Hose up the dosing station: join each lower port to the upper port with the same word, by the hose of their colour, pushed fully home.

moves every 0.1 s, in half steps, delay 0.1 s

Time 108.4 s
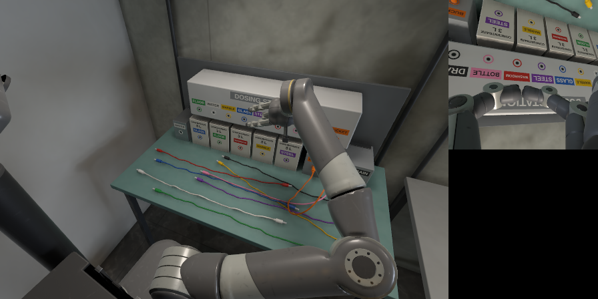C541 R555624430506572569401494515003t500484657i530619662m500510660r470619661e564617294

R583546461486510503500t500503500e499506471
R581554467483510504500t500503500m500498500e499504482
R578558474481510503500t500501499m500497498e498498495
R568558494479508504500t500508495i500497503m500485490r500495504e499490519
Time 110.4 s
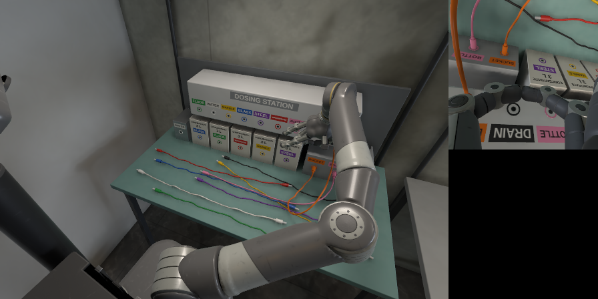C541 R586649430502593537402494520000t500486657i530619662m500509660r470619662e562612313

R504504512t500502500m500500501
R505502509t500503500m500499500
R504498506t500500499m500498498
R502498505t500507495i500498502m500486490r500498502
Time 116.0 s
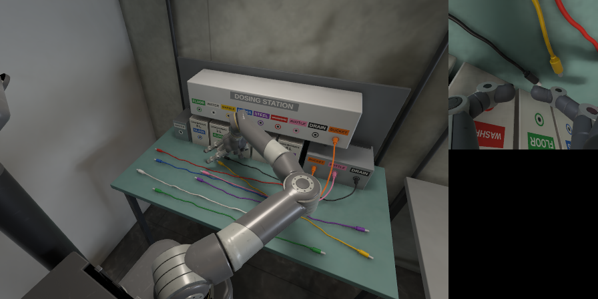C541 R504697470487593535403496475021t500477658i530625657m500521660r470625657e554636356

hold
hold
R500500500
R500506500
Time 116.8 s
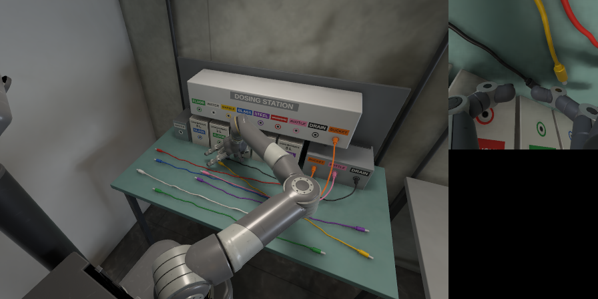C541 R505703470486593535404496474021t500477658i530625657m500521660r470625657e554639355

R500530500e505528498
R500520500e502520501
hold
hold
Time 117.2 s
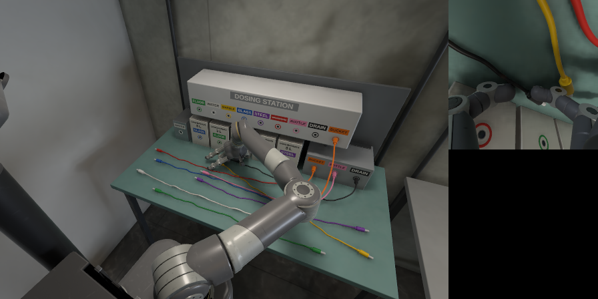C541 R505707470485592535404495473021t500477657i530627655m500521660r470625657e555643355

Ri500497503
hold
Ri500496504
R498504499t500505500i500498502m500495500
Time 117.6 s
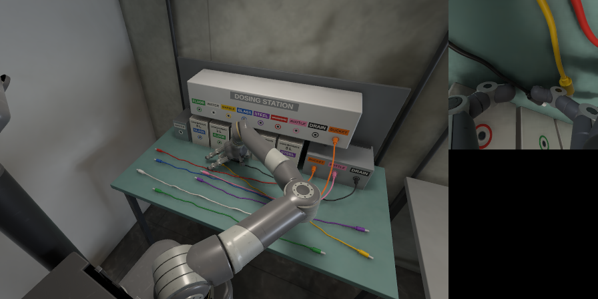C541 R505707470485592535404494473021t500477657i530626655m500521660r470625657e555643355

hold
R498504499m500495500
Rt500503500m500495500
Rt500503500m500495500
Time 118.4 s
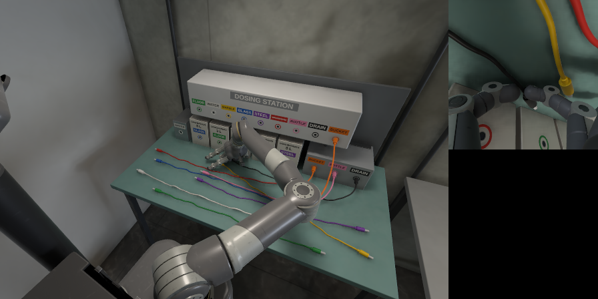C541 R505707469485592535404494473003t500484658i530626655m500511661r470625657e555643355

Rt500504500m500494499
R498504499t500505500m500494499
Rt500501499m500496497
Rt500509494i500494505m500483489r500497503
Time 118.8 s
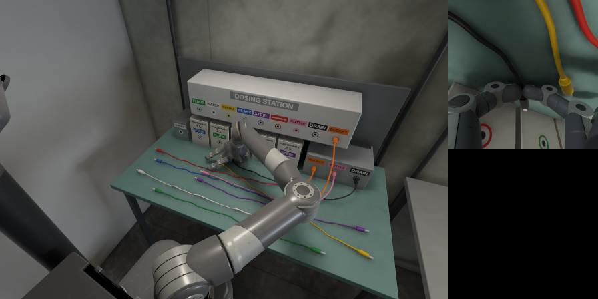C541 R505707469485592535404494473000t500486659i530626655m500509662r470625657e555643355

Rt500516489i500493506m500472479r500493506
Rt500520486m500468474r500491508
Ri500493506m500469475r500492506
R501504498i500493506r500492506
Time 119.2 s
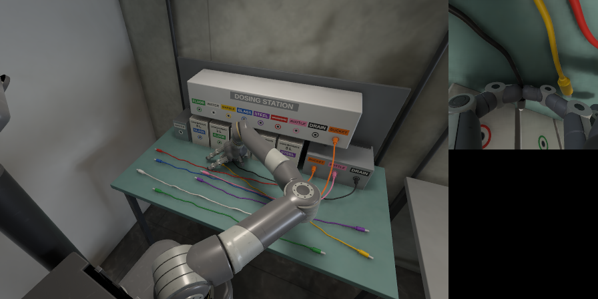C541 R504707469484592535404494473000t500487657i530625656m500507660r470617664e555643355

R501504498502500496500r500492506
R500504500i500493506r500492505
Ri500493506r500492505
Rr500496503
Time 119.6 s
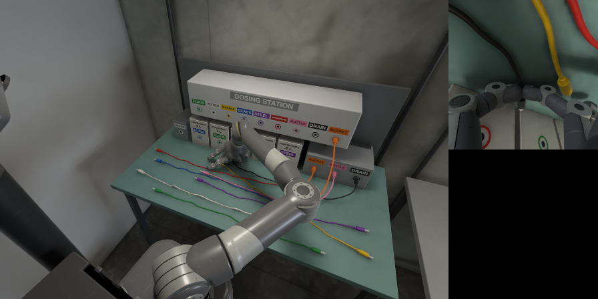C541 R504707469484593534404493474000t500488657i530625657m500507660r470607671e555643355

Ri500493506r500494503
Rr500496502
Rr500501499
Ri500493506
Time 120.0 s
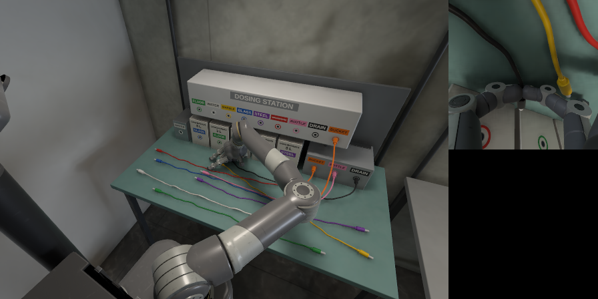C541 R504707469484593534404493473000t500488657i530624657m500507660r470598676e555643355

hold
R502496501
R502476501
R502460501i500493506
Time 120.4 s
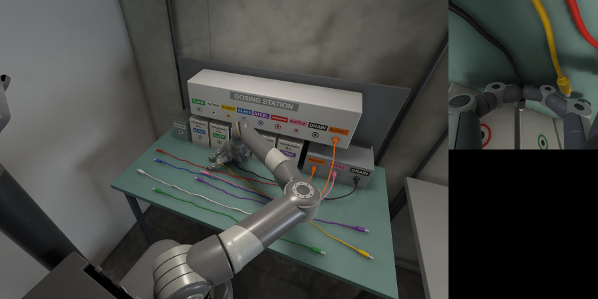C541 R504706469484593534404493473000t500488657i530623659m500507660r470602674e555643355

R500456500t500519487i500492506m500470476
R498464499t500516490i500492506m500474481r500504498e498482499
R498480499t500513492i500492506m500478485r500502499e500496500
R500494500t500510494i500492505m500483489
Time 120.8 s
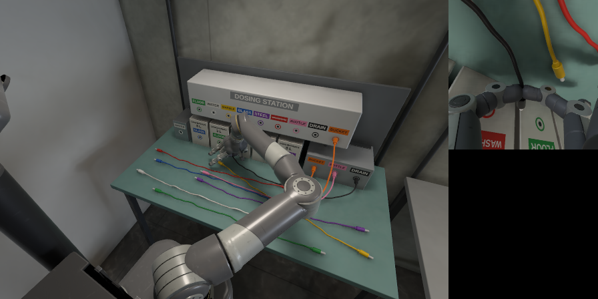C541 R504698469486592535404495473000t500487658i530612667m500507661r470605673e554637355

Rt500509495i500492505m500483490r500501499
Ri500492505r500502499
Ri500492505
Rt500510494i500494503m500483489r500504497
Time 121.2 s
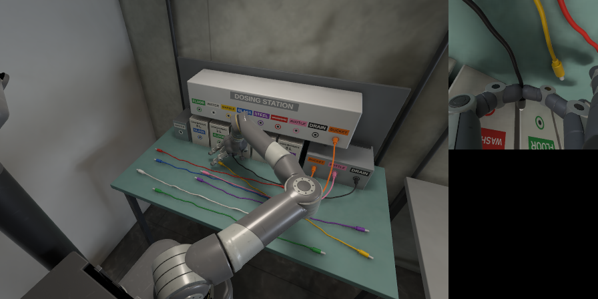C541 R504698469486593535404495473000t500487658i530602673m500507661r470604673e554637355

R500496500i500498501
R502478494i500499500
R506456490502502501500i500498500r500505497
R516432478506504502500e513472469
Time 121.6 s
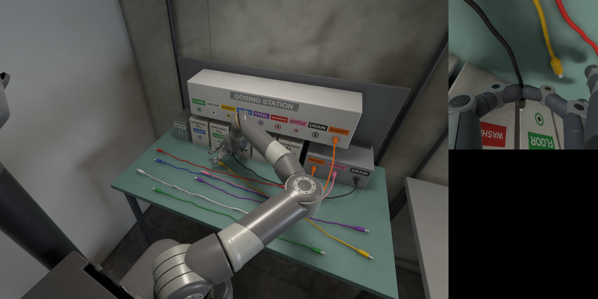C541 R505693468486592536404495474000t500487658i530598675m500507661r470602674e555634353

R522416468509506504500i500497501e523474451
R529406462512508503500t500511493i500497501m500482487e525470441
R532404464512508503500t500513492i500498501m500479485e523470440
R534406466512508503500t500515490m500476482e518470440
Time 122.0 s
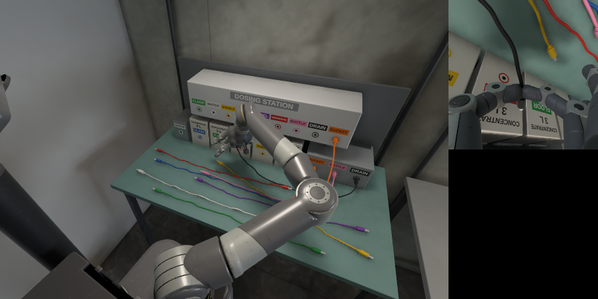C541 R511673460486589544402496479000t500487658i530595676m500507661r470607671e560628341

R537404468514510504500t500517489m500473480e516472442
R539406469514510504500t500519487m500471476e513476443
R541406469514510504500t500520486m500468474e512480446
R542408468514510504500e509480447
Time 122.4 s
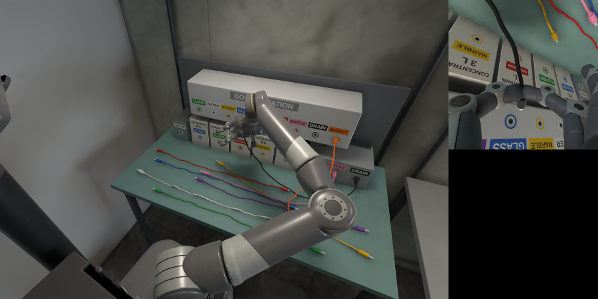C541 R519652453488583555401495486000t500488658i530595676m500507661r470608671e563623328

R544408466514510502500t500520486e507480447
R551412465513510501500e505480446
R557420463510512502500e503480447
R565432458508516501500e502484442
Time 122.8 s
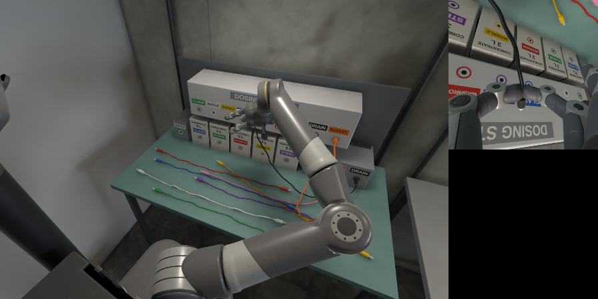C541 R531632445492577563400495494000t500488658i530595676m500507661r470608671e564618315

R573444455506516500500e501488440
R583464452503518499500e500492442
R591486449498520499500e500494444
R591506449493518501500t500519487i500499500m500470476e499496445
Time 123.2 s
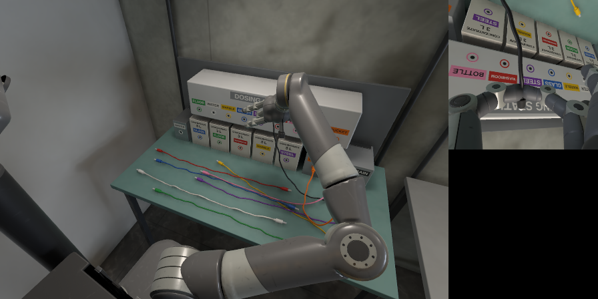C541 R546624436500575566400495505000t500488658i530595676m500507661r470608671e564617306

R589522453490518502500t500516490i500497501m500474481r500499501e497496455
R588540456487518501500t500513492i500494502m500479485r500497502e497496466
R583550461482518501500t500512492i500497501m500480486r500498501e497496477
R582556465481516503500t500514491i500500501m500477483r500500499e498496488
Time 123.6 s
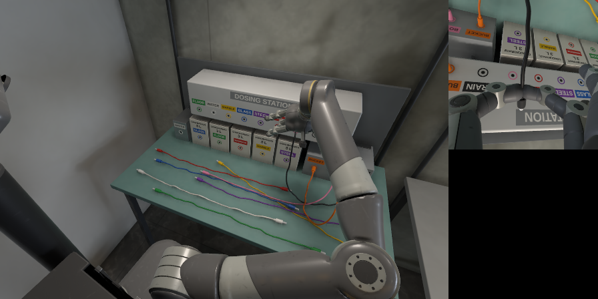C541 R568632424508581558402494521000t500488658i530590678m500507661r470606672e564616294

R578560474479514504500t500516489i500503499m500474480e497494501
R567562495476512505500t500518488i500503499m500471478r500504497e498488532
R551558517476508505500t500520486m500469475
R533546531481504505500t500521485m500468473
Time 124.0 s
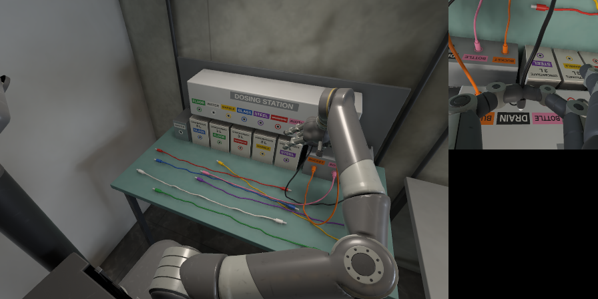C541 R583645422508590543405494530000t500488658i530593677m500507661r470601675e563615300

R518530529486502503500r500507496
R508514518491500501500
hold
Rt500518488i500499500m500471478r500503498
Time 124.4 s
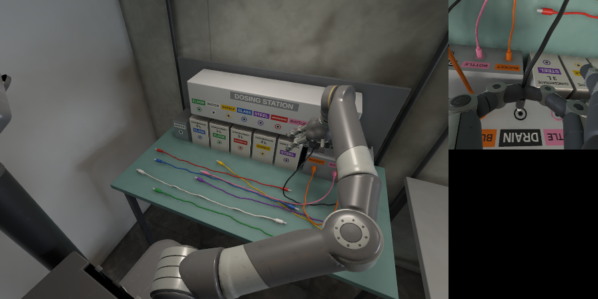C541 R586650426506593536405494531000t500488658i530593677m500507661r470606672e563613308

Rt500515490i500495502m500475482r500499501
Rt500512492i500494502m500480487r500498501
Rt500512492i500498501m500481488r500500499
Ri500502499r500502499
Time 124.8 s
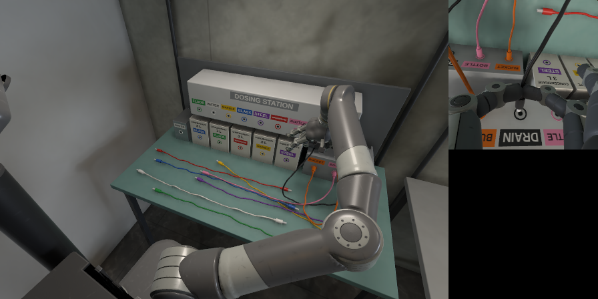C541 R586649426506593536405495531000t500487660i530589678m500507662r470604673e563613308

Ri500504499r500499500
Ri500504499r500497502
Ri500503499r500501499
R499498502497500501500
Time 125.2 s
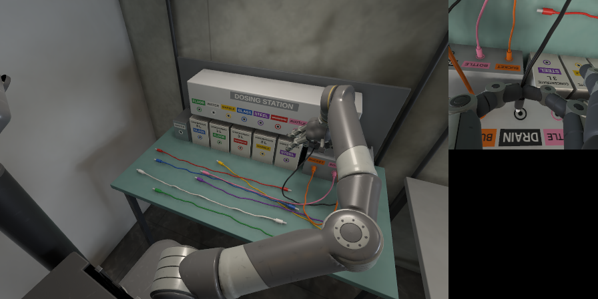C541 R586649426506593536405495531000t500487660i530594677m500507662r470600675e563613308

R501494509492500503500
R501490513488500504500
R498490514486498503500
R499492513488498502500
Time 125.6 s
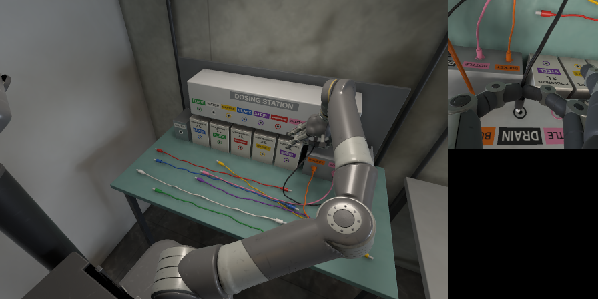C541 R586648428504596529405495531000t500487660i530594677m500507662r470603674e560608316

R502498516
R504506517
R505510515
R503506514
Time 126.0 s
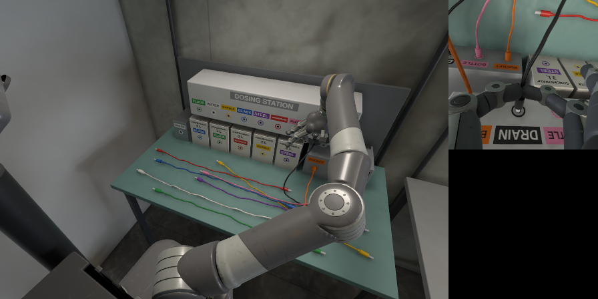C541 R587649431503596526405495530000t500487660i530594677m500507662r470603674e559608321

R502502512
R502498510t500513491m500480486
R502498510t500515490m500477484e502506512
R502498510t500517488m500474481
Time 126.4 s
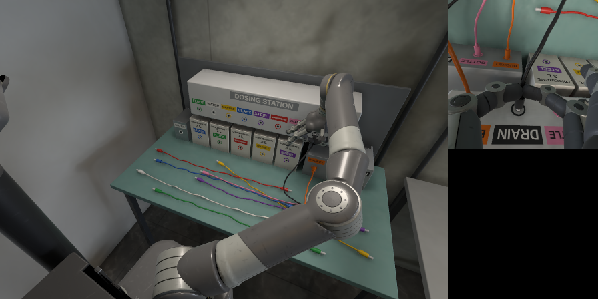C541 R587648433503596527405495531000t500487660i530594677m500507662r470603674e559608323

Rt500519487m500471478
Rt500521485m500469475
R501500503t500523483m500467472
hold
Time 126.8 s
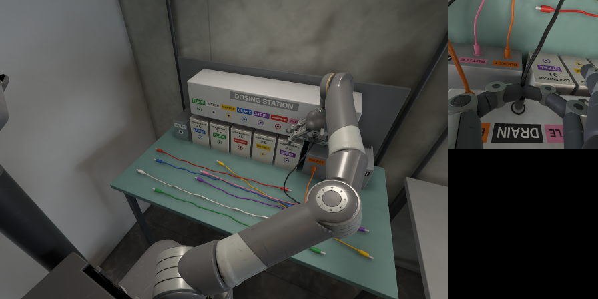C541 R587649433503596527405495531000t500487660i530594677m500507662r470603674e559609324

hold
R502502512m500466472
R505502519
R505502524
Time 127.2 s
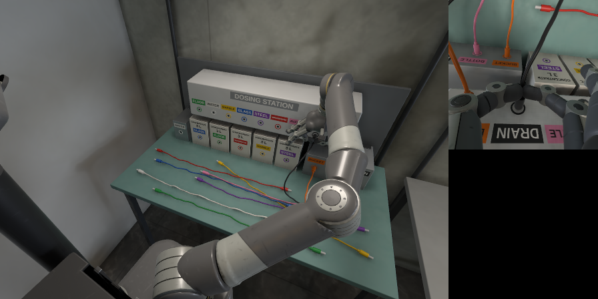C541 R587649434503596526405495531000t500487660i530594677m500507662r470603674e558609325

R507504529
R506506533
R507504535
R505506539
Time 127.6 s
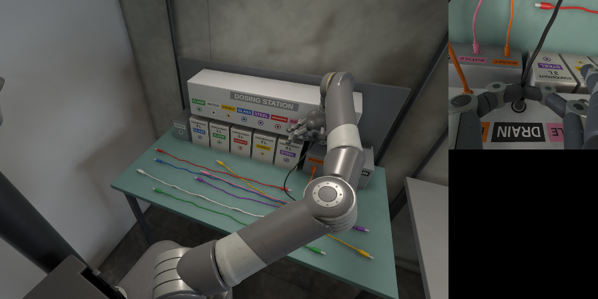C541 R588649435503597526405494532000t500488659i530594677m500508662r470603674e558609328

hold
hold
R503506529
R502504522
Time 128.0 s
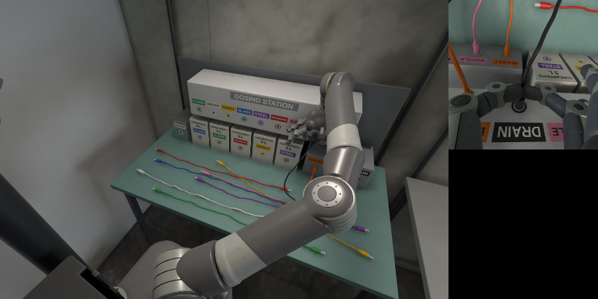C541 R588649435503596526406495532000t500487659i530594677m500507661r470603674e558609327

R500504515
R498504510
R499502502
R497502497
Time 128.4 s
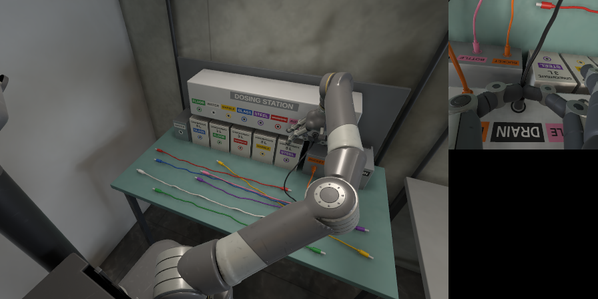C541 R588649435504596527405495531000t500487659i530594677m500507662r470603674e558608325

R497502497e504508495
R499502497499500502500
R501502498
R501500498500500500500
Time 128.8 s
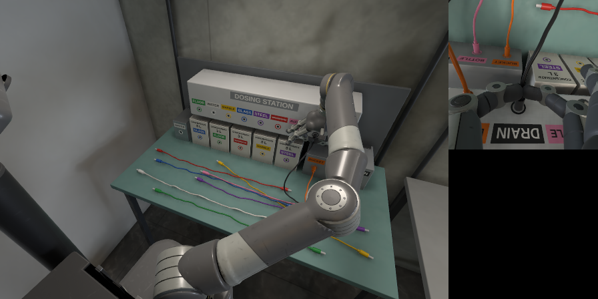C541 R588649434503596527405494531000t500487659i530594677m500507662r470603674e559609325

R500500500t500522484i500501500m500467473
R500500500t500515488i500508496m500476481r500510494
R501500503t500501495i500517491m500496493r500517488
R498500504t500491498i500522486m500511498r500515489
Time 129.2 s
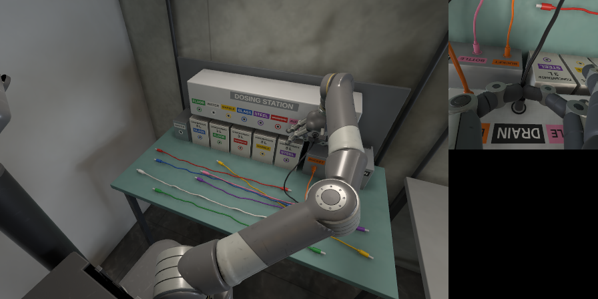C541 R588649434503596527405495531000t500487659i530601673m500508661r470609670e559609325

R499496502t500490499i500516490m500514499r500515487
R499478497t500489500i500515488m500515500
R497462497500498500500t500495501i500510492m500507501r500507494
R480458500500492500500m500501500
